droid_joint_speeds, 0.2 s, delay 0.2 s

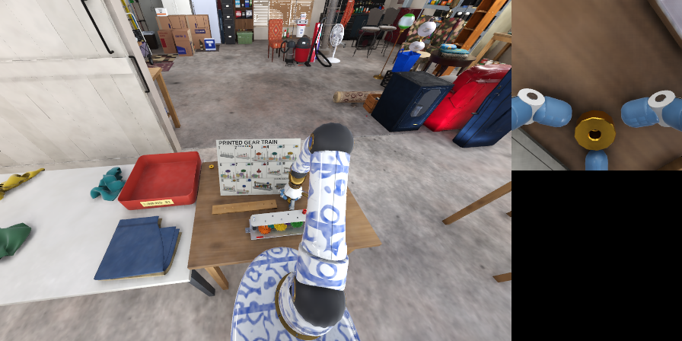R joints 15 45 3 110 -5 26 -116, 488 -95 3, 1 0 -100, -30 95 0, 42, tips 0 -29 133, 25 14 132, -25 14 133. Torso joints 595. Base. Camera 19 142 779, 68 -8 -73, -11 -99 0

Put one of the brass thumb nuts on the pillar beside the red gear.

[-0.07, -0.01, -0.08, -0.02, 0.13, 0.04, -0.11, 0.78, 0.000, 0.015, 0.000, -0.011, -0.005, 0.000, 0.010, -0.005, 0.000, -0.004, 0.000, 0.000, 0.00]
